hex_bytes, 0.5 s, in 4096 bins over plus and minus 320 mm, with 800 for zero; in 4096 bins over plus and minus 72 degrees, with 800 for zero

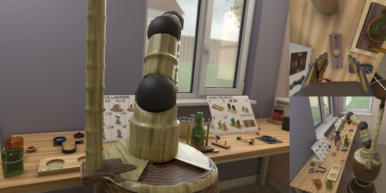R 162 418 1188, 0 100 0, 63 0 -78, 73. Base. Camera 486, 1 16 99, 100 -6 0

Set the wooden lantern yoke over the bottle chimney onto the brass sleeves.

80D7E8825800800800720800800800
